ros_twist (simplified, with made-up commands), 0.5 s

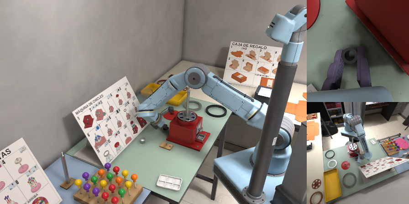R 519 293 24, 9 -64 -76, -99 -14 -1, 23. Base. Camera -616 843 918, 80 -33 -50, -38 -92 0

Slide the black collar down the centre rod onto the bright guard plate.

twist: {linear: {x: 0.000, y: 0.000, z: 0.036}, angular: {x: 0.00, y: 0.00, z: 0.00}}
gripper: {position: 0.000}
cmd_vel: {linear: {x: 0.000, y: 0.000}, angular: {z: 0.000}}
